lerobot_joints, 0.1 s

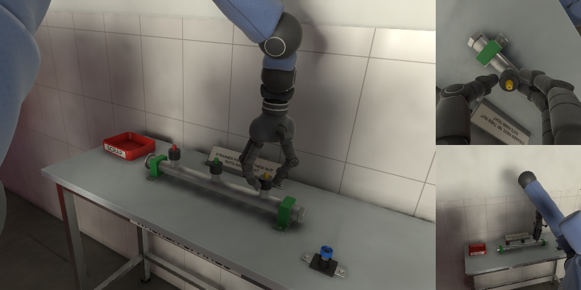R joints 134 13 114 114 41 26 58, 463 -748 905, 0 1 -100, 13 99 1, 36, tips 0 -30 177, 15 28 178, -15 28 178. Torso joints 560. Base. Camera -159 -408 1293, 87 -29 -40, -30 -95 4
{"j1.pos": 134.3, "j2.pos": 13.1, "j3.pos": 114.5, "j4.pos": 114.3, "j5.pos": 41.1, "j6.pos": 25.9, "j7.pos": 58.4, "grip.pos": 24, "thumb_x.pos": 0.0, "thumb_y.pos": -30.0, "thumb_z.pos": 176.5, "index_x.pos": 15.2, "index_y.pos": 28.3, "index_z.pos": 178.4, "middle_x.pos": -15.2, "middle_y.pos": 28.4, "middle_z.pos": 178.3, "t1.pos": 560.3, "forward.pos": 0.0, "left.pos": 0.0, "turn_left.pos": 0.0}

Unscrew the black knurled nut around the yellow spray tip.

{"j1.pos": 137.0, "j2.pos": 14.0, "j3.pos": 116.9, "j4.pos": 114.8, "j5.pos": 36.1, "j6.pos": 26.2, "j7.pos": 83.0, "grip.pos": 24, "thumb_x.pos": 0.0, "thumb_y.pos": -29.6, "thumb_z.pos": 176.5, "index_x.pos": 15.2, "index_y.pos": 28.4, "index_z.pos": 178.3, "middle_x.pos": -15.2, "middle_y.pos": 28.5, "middle_z.pos": 178.3, "t1.pos": 561.0, "forward.pos": 0.0, "left.pos": 0.0, "turn_left.pos": 0.0}
